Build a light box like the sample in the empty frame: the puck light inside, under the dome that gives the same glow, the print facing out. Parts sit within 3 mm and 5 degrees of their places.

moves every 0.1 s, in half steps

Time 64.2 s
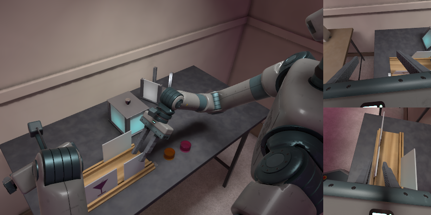C539 R490698409456581461434500575036e579680484 L426644355449569551568496573128e496635253

R481538481
R489526488
hold
hold
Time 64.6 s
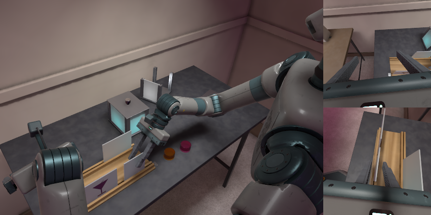C539 R488703407456581461434500575036e579682481 L426644355449569551568496573128e496635253

hold
R502498501499500502464
hold
hold
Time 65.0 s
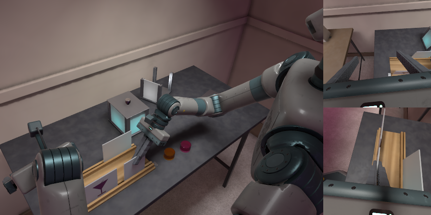C539 R488703407456581461434500575003e579683481 L426644355449569552568496573128e496635253

hold
R502498501500500500500
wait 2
R502484501
R504468501
R503442503
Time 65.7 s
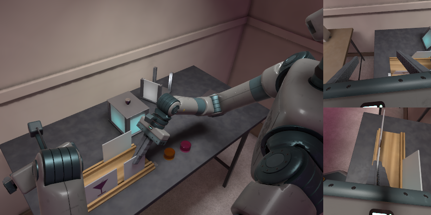C539 R488701407456581461434500575003e578682482 L426644356449569551568496573128e496635253

R504420508500502500500
R506398525500506500500e459464516
R508384547500510500500e463456528
R511386575500514500500e477452543
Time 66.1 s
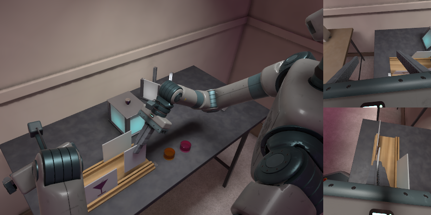C539 R488686411455581462436500577003e572677484 L426644355449569552568496573128e496635253

R514396597500518500500
R519412616500522500500
R520426626500526500500
R522440633500528500500
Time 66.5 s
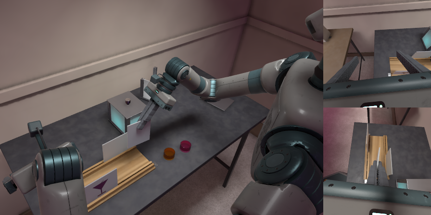C539 R491669431450581469447500585003e575667498 L426644356449569552568496573128e496635253

R522448638500528500500
R523456642500528500500
R524462645502530501500e562472560
R524468645502530501500
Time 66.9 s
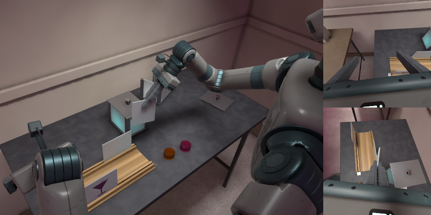C539 R494663452446581476460500592003e583662506 L426644356449569552568496573128e496635253

R524472645502530501500
R524474645500530500500
R526478645500530500500
R527482648500530500500
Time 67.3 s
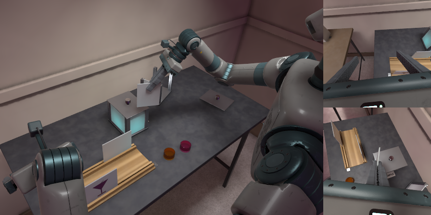C539 R497658476443581486476500597003e595658515 L426644356449569552568496573128e496635253

R527484648500530500500e568474535
R527486648502530501500e564478529
R527486648502530501500
R528490646502532501500
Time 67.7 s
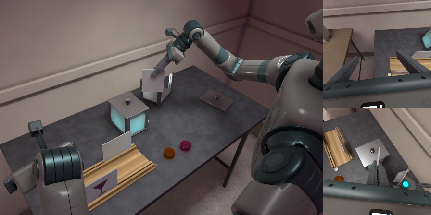C539 R501656501441581496493500600003e606653521 L426644356449569552568496573128e496635253

R530490647500532500500
R530490647502532501500
R530492647502530501500
R530494647502530501500e534480513
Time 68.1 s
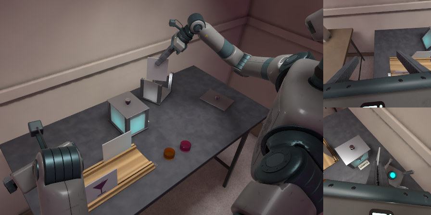C539 R506655526441581506511500599003e616649525 L426644356449569552568496573128e496635253

R530496647500530500500e526482511
R530500645500530500500e520484509
R532502645502532501500e516484508
R533510643502532501500
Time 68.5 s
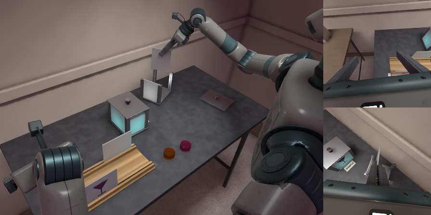C539 R511655550443581516528501596003e620645526 L426644356449569551568496573128e496635253

R532518639502530501500
R526530618502524501500
R521540591502520501500
R512542552
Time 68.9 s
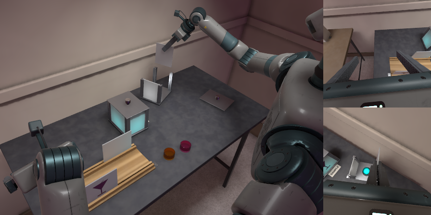C539 R515660571446581524542501591003e622644527 L426644356449569551568496573128e496635253

R507536523
R503522505
hold
hold
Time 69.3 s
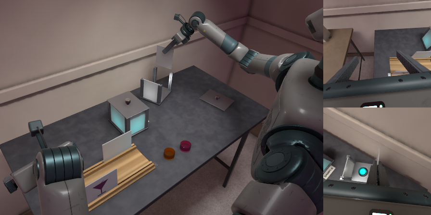C539 R516665575447581526544500590003e623645526 L426644356449569551568496573128e496635253

hold
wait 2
R501496496
R502496494
hold
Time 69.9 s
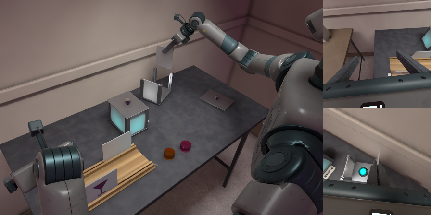C539 R516665574447581526544500590003e623646526 L426644356449569551568496573128e496635253

hold
hold
R503504499
R504512499
R505520497500502500500
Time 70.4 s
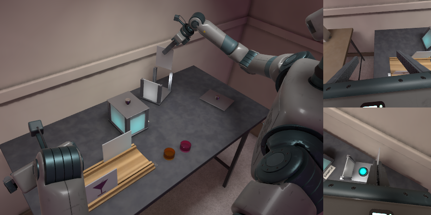C539 R516666574447581526544500590003e624646526 L426644356449569551568496573128e496635253

R505522497
R505522497
R503522499
R503526499
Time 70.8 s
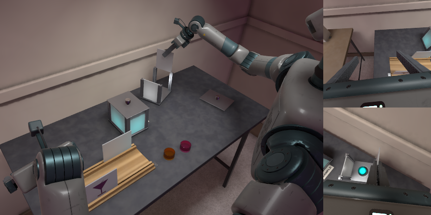C539 R516670574447581527545500589003e625647525 L426644356449569551568496573128e496635253

R503536499
R503552499e500526487
R503566499e499532483
R503576499e500536481
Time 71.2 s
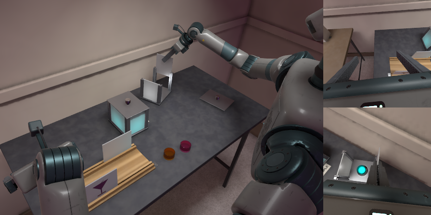C539 R516680574447581526545500589003e626651524 L426644356449569551568496573128e496635253

R501578498
R501580498
R503578499
R503570499
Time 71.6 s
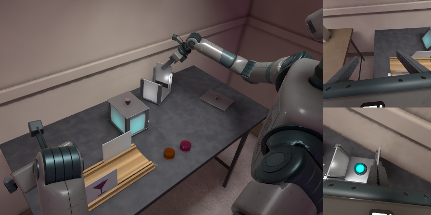C539 R516693574447581526545500589003e627657521 L426644356449569551568496573128e496635253

R503560497
R503544499
R503528499
R503514499
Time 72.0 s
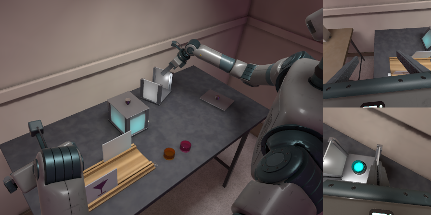C539 R516701574447581526545500589003e627660518 L426644356449569551568496573128e496635253

hold
R501500498
hold
hold
R501498498500500500523
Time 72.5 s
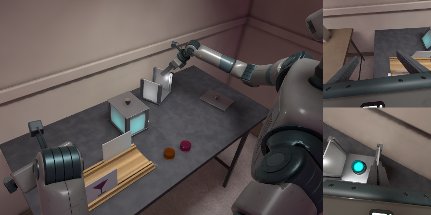C539 R516701574447581527545500589005e627660518 L426644356449569551568496573128e496635253

hold
R503498499
hold
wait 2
R505484497
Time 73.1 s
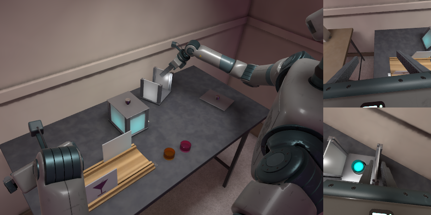C539 R516701574447581527545500589026e627660518 L426644356449569551568496573128e496635253

R508470494
R516442484500498500500
R518422470500496500500
R514410439500490500500e518476514
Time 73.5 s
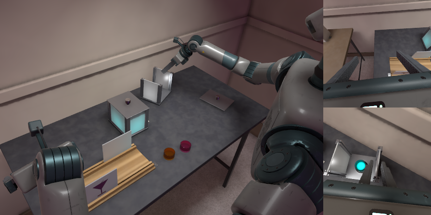C539 R518692571447581526544500590026e630657520 L426644356449569551568496573128e496635253

R501412408498484499500
R488424382499480497500
R480438369499476497500
R473452363499474497500
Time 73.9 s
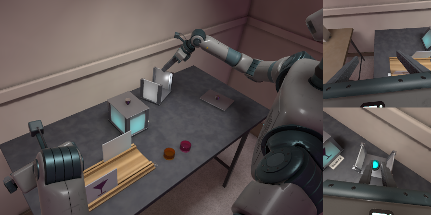C539 R516680552445581520534500594026e632654522 L426644356449569551568496573128e496635253

R468460359499474497500
R465468356499472497500
R463472355498472499500e447520489
R464478353498472499500
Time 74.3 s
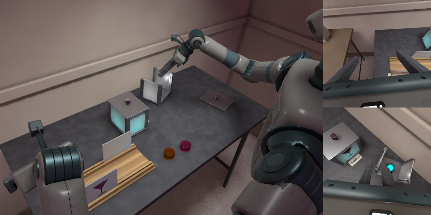C539 R510675529444582511519499598026e626656521 L426644356449569551568496573128e496635253

R463480355498472499500
R463484355499472497500
R461484357499472497500
R461486357499472497500
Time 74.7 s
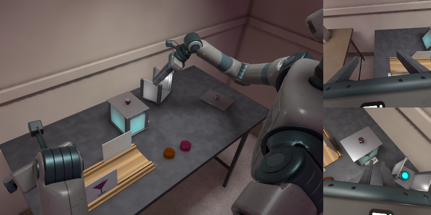C539 R504672505444583502503499600026e615659519 L426644356449569551568496573128e496635253

R461488357499472497510
R461490357499472497500e407524463
R461492357499472497500
R461492357500472500500
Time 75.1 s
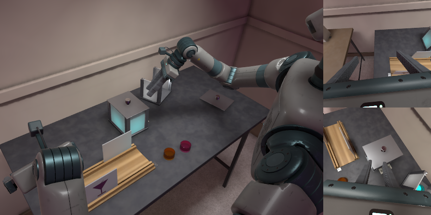C539 R497671481445584493487500599036e600662513 L426644356449569551568496573128e496634253

R460494359500472500500
R460494359500472500500
R460496359499472497500
R460498359499474497500
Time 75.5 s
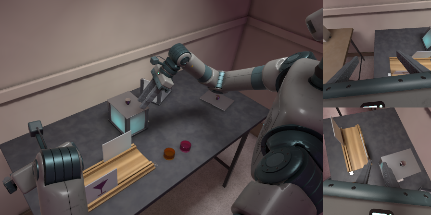C539 R489670457448584485472500596036e584665505 L426644356449569551568496573128e496634253

R462500359501474498500e405510431
R462502359501474498500e409510426
R462506359501472498500e412508423
R459508360501472498500e418502423
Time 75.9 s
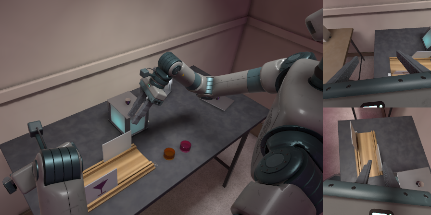C539 R482671433452585478457500590036e568666493 L426644355449569551568496573128e496635253

R459512362500474500500e424502418
R459516362500474500500
R460522365500474500500
R460532367500476500500
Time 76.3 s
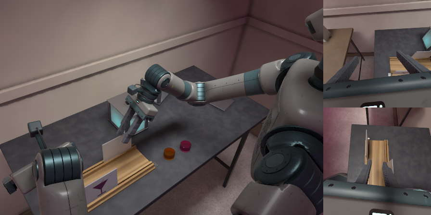C539 R475675410457585471444500583036e555666479 L426644355449569551568496573128e496635253

R460540373500476500500
R462554386500480500500
R465562407500484500500e479516430
R474560437
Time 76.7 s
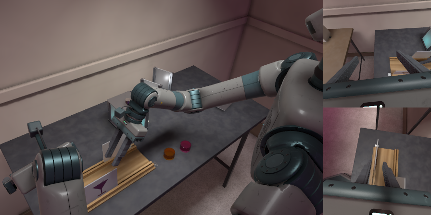C539 R467685390461586467434500576036e548667464 L426644355449569551568496573128e496634253

R485548463
R494528485499498502500
hold
hold
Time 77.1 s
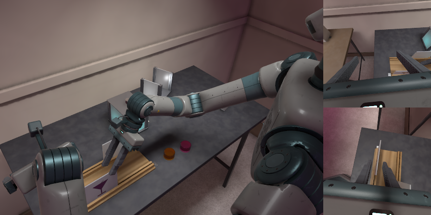C539 R466689388461586466434500575036e548669462 L426644356449569551568496573128e496634253

hold
R502498501
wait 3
R503498503
hold
hold
R497506501
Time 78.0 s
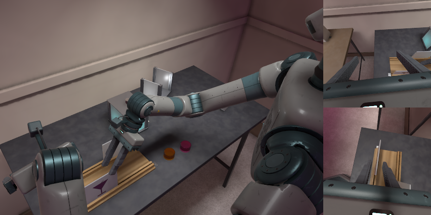C539 R466689388461586466434500575036e549669463 L426644355449569551568496573128e496634253

R492516498
R483536488
R477550482498502499500
R476558477
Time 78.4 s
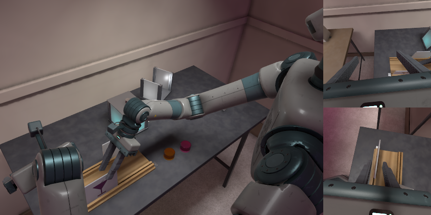C539 R463695386461586466434500575036e549670461 L426644355449569551568496573128e496634253

R478554478
R484542484
R489526490
R496512494
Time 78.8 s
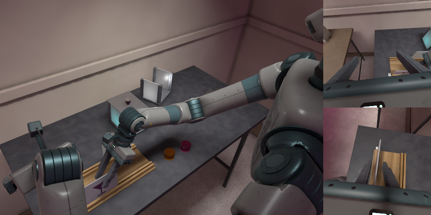C539 R460703383461586466434501576036e549672457 L426644355449569551568496573128e496634253

hold
R502500501
hold
R502498501500500500464
hold
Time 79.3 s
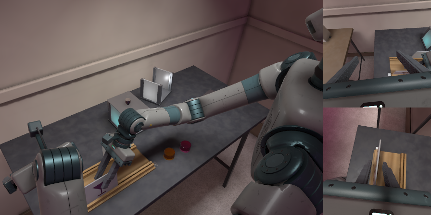C539 R460703383461586466434500576034e549672457 L426644355449569552568496573128e496634253

hold
hold
hold
hold
R504484501
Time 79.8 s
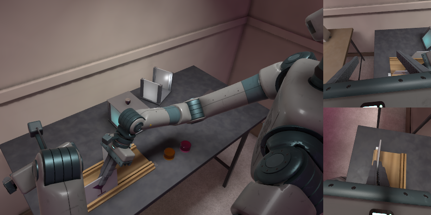C539 R459703383461586466434501576003e549672457 L426644355449569551568496573128e496634253

R503468503
R504442506
R508422513500498500500e478472510
R515408537e482468528
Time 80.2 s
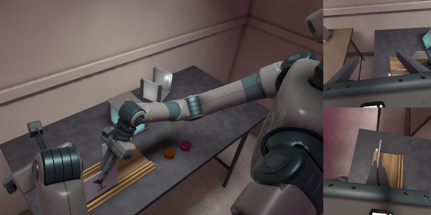C539 R460694384461586466434500575003e547669458 L426644355449569552568496573128e496634253

R525402565500496500500e492466550
R535410592500494500500e505468573
R542420609500492500500e517470588
R547434621500490500500e528474593
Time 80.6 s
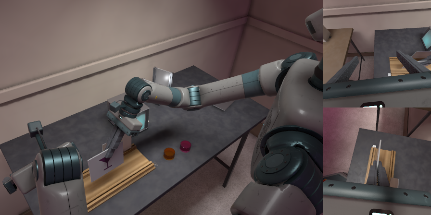C539 R466678401462586464431500573003e548663473 L426644356449569552568496573128e496635253

R549442626500490500500e538476595
R549450628500490500500e545478595
R550458630500492500500e552478593
R550464630500492500500e557478590
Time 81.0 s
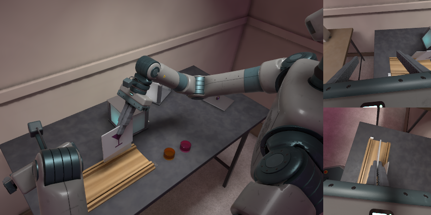C539 R473671420464585463428500569003e554660485 L426644356449569552568496573128e496635253

R551466633501492498500e560476587
R551468633501490498500e563476584
R551470633500490500500
R551472633500492500500
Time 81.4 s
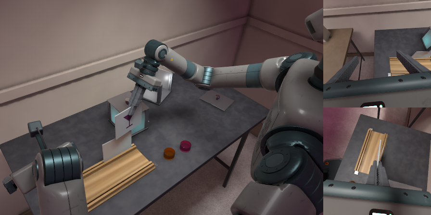C539 R481666442466586461424500565003e565657499 L426644356449569552568496573128e496635253

R551474633500492500500
R551476633500492500500
R551478633500490500500
R551478633500492500500e567472553
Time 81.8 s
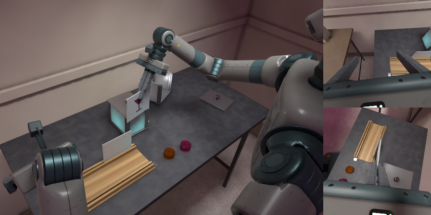C539 R489663464468585459421500561003e578652511 L426644356449569552568496573128e496635253

R551480633500492500500e565474546
R551482633502492501500e567458552
R553482633502490501500e570444557
R552482635502490501500
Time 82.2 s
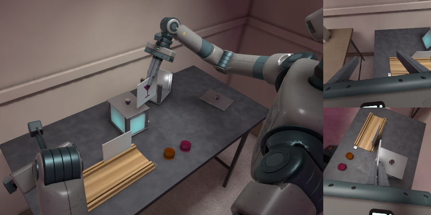C539 R497660487470586458418500557003e590645520 L426644356449569552568496573128e496634253

R552482635500492500500
R551484634500492500500
R551486633501492498500e546446532
R551488633502492501500e541444530
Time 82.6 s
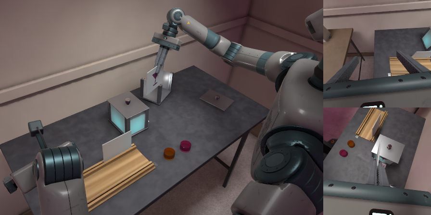C539 R506658509473585456415501553003e599637527 L426644356449569551568496573128e496635253

R551488633502492501500
R551494633502492501500e523450520
R551496633502492501500e513444519
R551504633502492501500
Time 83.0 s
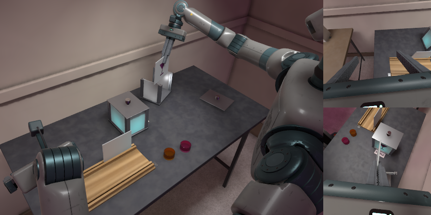C539 R514657532475585454413500548003e605628531 L426644356449569551568496573128e496635253

R551512628502492501500e492454510
R543526607e485466508
R534536583503494499500e482474503
R522538549
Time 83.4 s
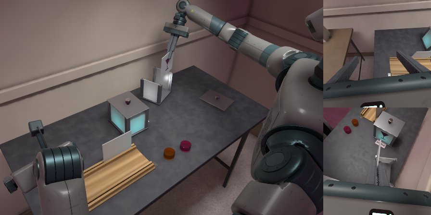C539 R521662550477585453411500545003e605622532 L426644356449569551568496573128e496635253

R511532523
R504520506
hold
hold
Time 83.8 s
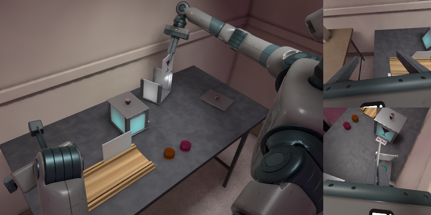C539 R521665552477586454410500545003e604622532 L426644356449569551568496573128e496635253

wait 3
R501498496
R502498494
hold
hold
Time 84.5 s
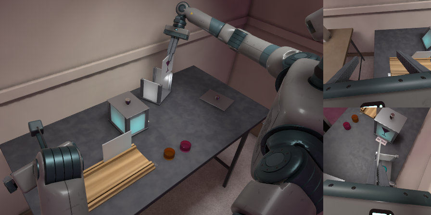C539 R521665551477586454410500545003e604622532 L426644356449569551568496573128e496635253

hold
R501504498
R501512496497502501500
R501518496
R501522496
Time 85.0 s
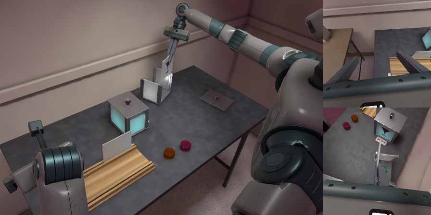C539 R521667551477585454411500545003e605623532 L426644356449569551568496573128e496635253

R503522497500500500500
R503522497
R503526499
R501534498
